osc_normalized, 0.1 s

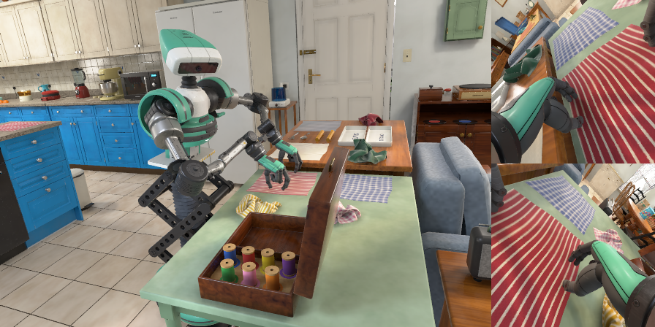R 425 -37 24, 1 -1 -100, 100 -1 1, 40, tips 15 19 124, 24 74 126, 6 74 125, -10 41 66, -21 39 59. L 425 167 21, 0 0 -100, -100 -1 0, 40, tips 15 -19 124, 24 -74 125, 6 -75 125, -10 -40 67, -21 -39 60. Base. Camera 812 -1269 564, -37 87 -32, 93 36 -9

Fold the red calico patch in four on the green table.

[-0.003, -0.001, -0.006, 0.000, 0.000, 0.000, 0.16, 0.000, 0.000, 0.000, 0.000, 0.000, 0.000, 0.000, 0.000, 0.000, 0.000, 0.000, 0.000, 0.000, 0.000, 0.000, 0.002, -0.002, -0.008, 0.000, 0.000, 0.000, 0.17, 0.000, 0.000, 0.000, 0.000, 0.000, 0.000, 0.000, 0.000, 0.000, 0.000, 0.000, 0.000, 0.000, 0.000, 0.000, 0.000, 0.000, 0.000]
